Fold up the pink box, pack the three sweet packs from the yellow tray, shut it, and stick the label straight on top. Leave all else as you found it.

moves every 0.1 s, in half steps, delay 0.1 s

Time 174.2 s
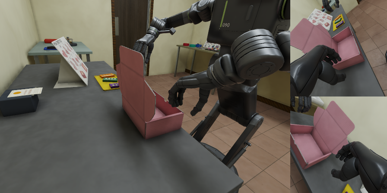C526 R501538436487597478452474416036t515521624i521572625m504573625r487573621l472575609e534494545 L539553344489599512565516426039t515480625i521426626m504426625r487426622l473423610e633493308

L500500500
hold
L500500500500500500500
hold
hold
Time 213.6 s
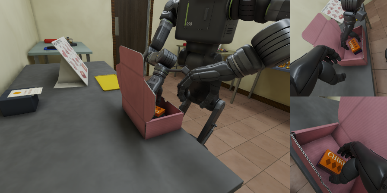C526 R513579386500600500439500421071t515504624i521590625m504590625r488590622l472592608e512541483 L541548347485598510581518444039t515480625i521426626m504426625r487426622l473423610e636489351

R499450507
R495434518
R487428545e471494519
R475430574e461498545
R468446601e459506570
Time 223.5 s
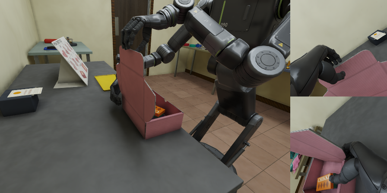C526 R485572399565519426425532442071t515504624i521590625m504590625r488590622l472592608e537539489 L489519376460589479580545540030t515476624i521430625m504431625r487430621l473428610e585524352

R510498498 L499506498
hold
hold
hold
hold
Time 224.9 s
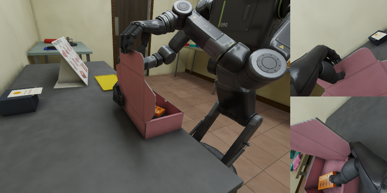C526 R486572398565519426425532442071t515504624i521590625m504590625r488590622l472592608e538539490 L489521376458588479579547540024t515473625i521434626m504434625r487433622l472430610e585525352

Lt500495500i500506500m500505500r500505500l500506500
Lt500496500i500506500m500505500r500505500l500506500
Lt500495500i500507500m500505500r500505500l500506500
Lt500495500i500507500m500505500r500505500l500506500
Lt500495500i500507500m500505500r500505500l500506500
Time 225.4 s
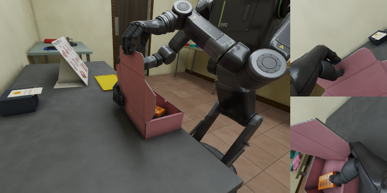C526 R486572398565519426425532442071t515504624i521590625m504590625r488590622l472592608e538539490 L489521376458588479579547540007t515465625i521444626m504442625r487442622l472440610e585525352

Lt499500500i500505499m500505500r500505500l501501499
Li500503499m500505500r500505500
Lt501489497i499508498m500501499r500507500l500502499
Lt503472489i498514494m501504497r501506500l500501500
Lt505460480i498522490m501507495r501506497l500501500
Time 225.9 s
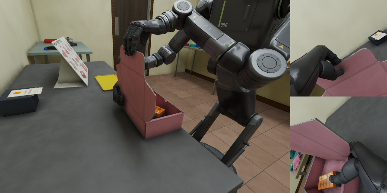C526 R486572398565519426425532442071t515504624i521590625m504590625r488590622l472592608e538539490 L489521376458588479579547540001t515464625i520449626m504448624r487449623l472442609e585525352

Lt506458476i498523488m501508495r502508496l501502500
Lt506459477i499522489
Lm500507496l501503499
Li498521490
hold
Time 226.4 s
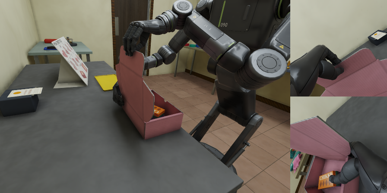C526 R486572398565519426425532442071t515504624i521590625m504590625r488590622l472592608e538539489 L489521376459589479579546540000t515463624i521450625m505449623r487449622l473443609e585525352

hold
hold
hold
Rl500499500 L510500502493500514500
L518502505487500525500
L523506508484500533500
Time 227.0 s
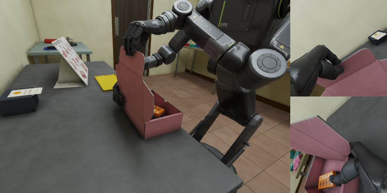C526 R486572398565519426425532442071t515504624i521590625m504590625r488591622l473592608e538539489 L489521376457588478578548539000t515463624i521450625m505449623r487449622l473444609e586525352

L522510506483500536500
Rl499501500 L519516505482500538500
L518522505482498538500e543530494
Rr499498500l499499500 L512530503481498537500
Rl500497501 L507536501483498536500t506461478m500506497r502509495l500501500
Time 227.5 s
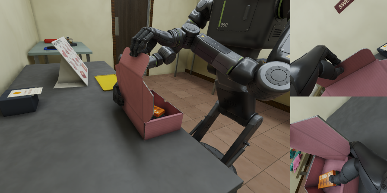C526 R487571398565519426425532442071t515504624i521590625m504590625r488592621l472594608e538539489 L493523378432565466558576529000t515462624i521450626m505449623r487449622l473444609e598534350

L504544498483500536500
Rl499500500 L501550497483500536500
Rr500498500l500498500 L497558497483500536500
L493562494485498535500
Rr500497500l501500500 L485564491486500532500t505463479m500507497r501508496
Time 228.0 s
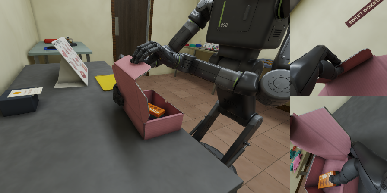C526 R487571398565519426425532442071t515504624i521590625m504590625r487591621l472591608e538539489 L493531377416535458532594515000t516461624i521449626m504449623r488449622l473445609e604539353

Rl500504499 L482564488487500530500
Rl500501500 L477560488488500523500
L479556487494500516500
Rr500500501 L485542491498500505500
Rr500501500
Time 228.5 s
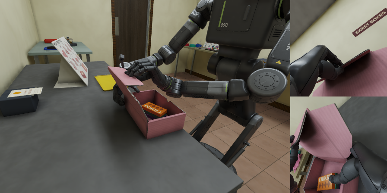C526 R487572398565519426425532442071t515504624i521590625m504590625r487589621l472592608e538539490 L488542375411511456510599505000t516461624i520449626m504449623r488450621l473445609e598539359

Rr500502500
hold
hold
L515488504505500496500
L529470511507500491500e525502476
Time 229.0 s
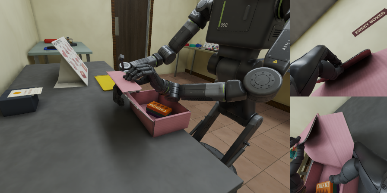C526 R487572398565519426425532442071t515504624i521590625m504590625r487590622l472592608e538539490 L487543375411512456511599505000t516461624i520450626m504449623r488450621l473445609e598539359

L537456515509500485500
L538450516511498480500
L534450514514498477500
L527452512514500477500
L518470507508500483500
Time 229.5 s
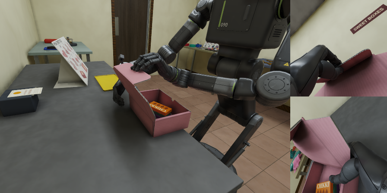C526 R487572398565519426425532442071t515504624i521590625m504590625r487590622l472592608e538539489 L495533378414529457526596513000t515461624i520450626m504449623r488449621l473445609e606540353

L508486503
hold
hold
hold
hold
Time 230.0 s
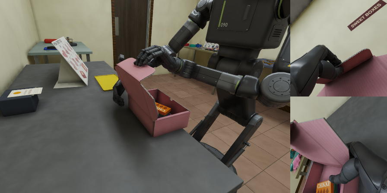C526 R486572398565519426425532442071t515504624i521590625m504590625r487590622l472592608e538539489 L496531379416534458531594515000t515461624i520450626m504449623r488449621l473445609e606540353

L502500499
hold
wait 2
Rt500505500i500495500m500494500r500495500l500491501 L518496507503500497500t502480492i499511496m501503499r501504498
Rt500511500i500489500m500489500r500489500l500485501 L534492514506498493500t500501500i500501500m500501500r500501500
Rt500512500i500488500m500488500r500488500l500486501 L540488517507498491500i500499500m500499500r500499500l500499500
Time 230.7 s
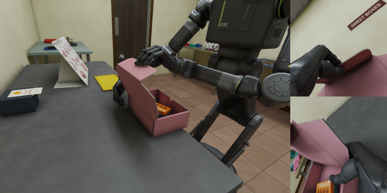C526 R486572398565519426425532442061t515509624i521584625m504584625r487585622l473582609e538539489 L499530380417537458533593516000t515463624i520450626m504449624r488449621l473445609e608541353

Rt500511500i500488500m500488500r500488500l500495500 L538486516507498491500t500500499i500498500m499498500r500498500l500498500e513506499
Rt500508500i500495500m500495500r500495500l500497500 L535484515506500489500t500500499i500498500m500497500r500497500l500497500
R501498502t500498500i500499500m500500499r500495500l500497500 L533482516506500489500t500501500i500497500m500497500r500497500l500497500
R489498516t501508498i500494499m500497499r500498500l500499500 L535470520506500489500t500508500i500486500m500491500r500491500l500492500
R474496535t502519496i500488498m500493499 L542460521507500491500t500512500i500485499m500485501r500486500l499488501
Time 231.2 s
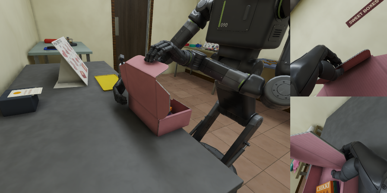C526 R486572399565519426425532442040t515519624i521573625m504575625r487573622l473574609e538539490 L507527385421547460542588521008t515466624i520443626m503444624r488444621l473439609e611543354

R456494565t500501500i500499500m500499500 L553464506513500485500t500513500i500484499m500484501r500489500l500489501
R448490586t500501500i500501500m500500501 L557480480522502480500t500508500i501491500r500489500l500491500e527500482
R446484596t499492502i500505501m500502501 L549492448529502477500r500493500e534492459
R449470590503502503500 L537494425532502478500l500497500e537482445
R472454560511508510500e497486569 L524496413531502480500m501500501e535474441
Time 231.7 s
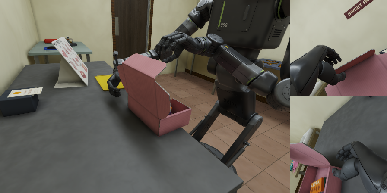C526 R473569419564520426424532443034t515523624i521571625m504572625r487573622l473575609e531533496 L519523378430566472556575536036t515479624i521427626m503428625r488428621l473426609e617542348

R493436529516514517500t500498500i500501500 L511496415528504484500e533468440
R511428510520518522500 L506496414529504485500e534464437
R512416508524522525500 L520498395535506485500e558448423
R516408506530524528500 L536502373543508484500e593428407
R519398505531526532500 L555504371550508485500e620412409
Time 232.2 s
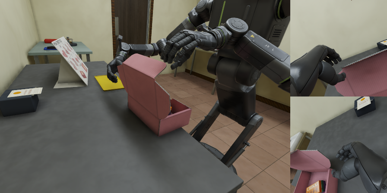C526 R472554424548542423413527459036t515521624i521572625m504572625r487573622l473575609e535531513 L522523358439579492566556550036t515479624i521427626m504428626r488427621l473425609e625534335

R524400500532526534500 L565506393552508488500e623406427
R522400501532528534500 L552508423554506488500
R519406503529528531500 L524512446554504488500
R511434504518520521500 L487514464553498486500
R501472502508508509500 L461522475550492485500
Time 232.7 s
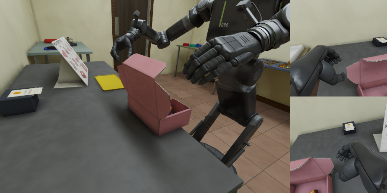C526 R476531425514572431401507487036t515521624i521572625m504572625r487573622l473575609e532520527 L533526336449579534573519565036t515479624i521427626m504428626r488427621l473425609e649513317

L446524486546488485500
L445526489537486486500
L463514494522490490500
hold
L501498502
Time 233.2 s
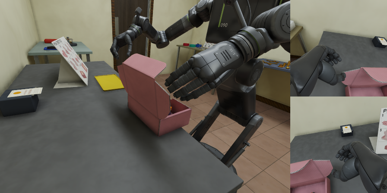C526 R475531425513572432401506488036t515521624i521572625m504572625r487573622l473575609e531519526 L522530335453572551568493573036t515479624i521427626m504428626r488427621l473425609e637518319

hold
hold
R500510485501500497500 L498510510501492497500
R497524468504502494500 L493524518502484495500
R497532458506502493500 L489532524503480492500
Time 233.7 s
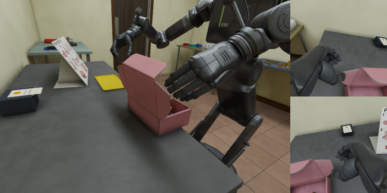C526 R476533422514573433401508488036t515521624i521572625m504572625r487573622l473575609e530521523 L522533336451573549564492576036t515479624i521427626m504428626r488427621l473425609e636520321

R497532458506502493500 L489532524503480492500
R497530458504502494500 L489530524503482492500
R497532458504502494500 L490532526503482492500
R496530460505502496500 L491530524503480492500
R497528462507502495500 L492528523503482492500
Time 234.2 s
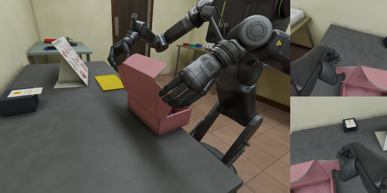C526 R474541412517575436402514490036t515521624i521572625m504572625r487573622l473575609e528525512 L519541342449575543550486585036t515479624i521427626m504428626r488427621l473425609e630527327

R499516477 L496516515500488496500
R500504491
R503500501500500500500 L501498502
hold
hold
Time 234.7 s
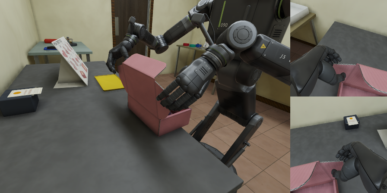C526 R474544409518576437402516491036t515521624i521572625m504572625r487573622l473575609e527526508 L518544343448576540545485588036t515479624i521427626m504428626r488427621l473425609e627529329

hold
Rt500503500i500498500m500497500r500497500l500497500 Lt500498501i500503500m500503500r500503500l500502500
Rt500505500i500495500m500495500r500495500l500495500 Lt500496501i500506500m500506500r500505500l500504500
Rm500495500r500495500l500495500 Lt500495500
Rt500504500i500495500m500495500r500495500l500495500 Lt500494500i500506500m500506500r500505500l500504500
Rt500504500i500495500m500495500r500495500l500495500 Lt500494500i500506500m500506500r500505500l500505500
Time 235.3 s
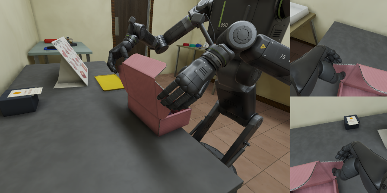C526 R474544409518576437402516491027t515526624i521568625m504567625r487568622l473570609e527526508 L518544343448576540545485588026t515475625i521433626m504433626r488432621l473429609e627529329

Rt500504500i500495500m500495500r500494500l500495500 Lt500495500i500506500m500506500r500505500l500505500
Rt500504500i500495500m500495500r500494500l500495500 Lt500495500i500506500m500506500r500505500l500505500
Rt500504500i500495500m500495500r500494500l500495500 Lt500495500i500506500m500506500r500499500l500506500
Rt500504500i500495500m500495500r500494500l500495500 Lt500495500i500506500m500506500l500506500
Rt500504500i500495500m500495500r501500500l500495500 Lt500494500i500506500m500506500l500506500
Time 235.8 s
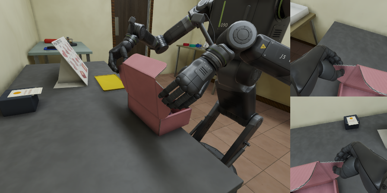C526 R474544409518576437402516491012t515532624i521559625m504558626r487559622l473561609e527526508 L518544343448576540545485588007t515466625i521443626m504444626r488436622l473439610e627529329

Rt500499500i500495500m500495500l500495500 Lt500498499i500505499m500501499r499500500l500506500
Rt500499500i500495500m500494500r500501499l500495500 Lt500494498m500502498r500501500l500508500
Ri500494500l500495500 Lt501489496i499504498m500504497
Rt500507499i500498499m500499499r500499500l500495500 Lt501486495i499504498m500505498r501502499
Rt501513497i499497498m500499498r500499500
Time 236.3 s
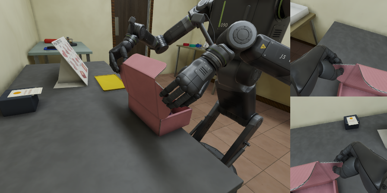C526 R474544409518576437402516491006t515532625i521552626m504553626r487560621l473553609e527526508 L518544343448576540545485588001t515463624i521449625m504444626r488436621l472448610e627529329

Rt501516495i499495496m500498497r500498499 Li500505498m500507497
Rm501496498 Ll500501500
Rt501515496i500495497m501492498l500497500
Rt501513496
Rm500492497
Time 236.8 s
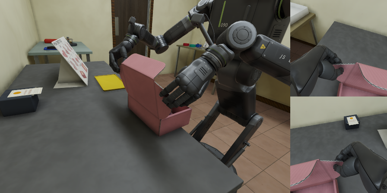C526 R474544408518576437402516490000t515537624i521550624m504553626r487559621l473549610e527526508 L517544343448576540546485588000t515462624i521449624m504445625r488437621l473449610e627529329

hold
hold
R506496504502512499500 L503496503500490496500
R512494508506526498500 L505494507499480494500
R522494510506534499500 L507494512498474494500
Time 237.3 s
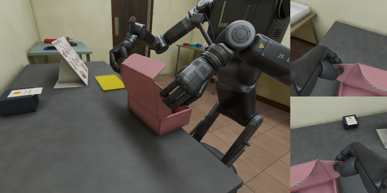C526 R475544409516576437401516495000t515536624i521550624m504553626r487559621l473549609e527526508 L518544344448577538542484589000t515462624i521449624m504445625r488437621l473449610e627530329

R527492512507536501500 L510492518496474495500
R533492512506536504500 L512492523496474495500e473510518
R540492511506538504500 L510492528495476498500
R551494506503536507500t502514496i500496499m501492496 L510492539494480501500
R561494500500532509500 L508494549492484506500
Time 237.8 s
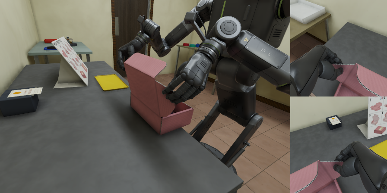C526 R482542413492580440405512530000t515538624i521550625m504554626r487559621l473549609e532532503 L520542348443580522519487597000t514461623i521448625m504444626r488437621l473449610e619533335

R568496490495528513500 L506496559491488510500t503490497i499506497
R566500482491522515500t501510496i499492496 L504500564491492515500
R565506485489516520500t499511496i499492496m500496498e536530489 L508504560489496520500t502492498i499509497
R564514492488510523500t497511496m500499500e540528507 L517510554487498525500
R563522503486504528500e548526531 L531522546486500528500t500491497i500509497m500500501
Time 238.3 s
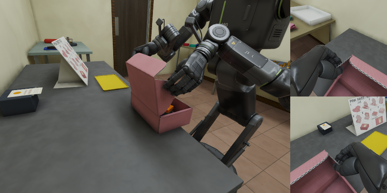C526 R495542412467572439412501548000t518538624i522555626m504550624r487558621l473549609e541540500 L522542359431572509512499599000t518461624i520444626m504449623r488438621l473449610e620539343

R559532509484500529500e554522549 L539532540486502528500e567520508
R553538512484494529500 L541540534486504528500t497491497e574514505
R543540510486492523500 L537542530487506525500e570510505
R528530503491492515500 L522534521494506516500
L506520513t497492497m500502499
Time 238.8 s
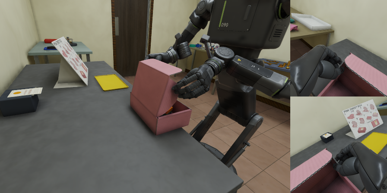C526 R505548416452555432414487550000t517538624i522557626m504551625r487558621l473549609e552543512 L532547365417555501510513599001t517461624i522443626m504448625r488438621l473449610e635543344

R504508489t496511496 L495512509
hold
hold
hold
R513520494498494505500 L503524512496504506500
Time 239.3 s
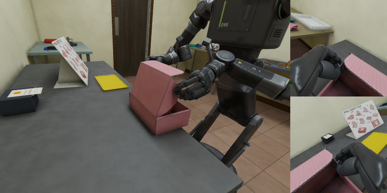C526 R505548416452555431414486550001t517538624i522557626m504551625r487558621l473549609e552543513 L532548365416555501510513599001t517462624i522443626m504449625r488438621l473449610e636543344

R518536497494494516500 L507540517491504515500
R518554497490494522500 L510558518489506520500t497491497i499512495
R512558493488494523500 L502562514487506521500
R502560488489494520500 L492564508488504518500e509506511
R494554485492496517500 L485558505491504515500
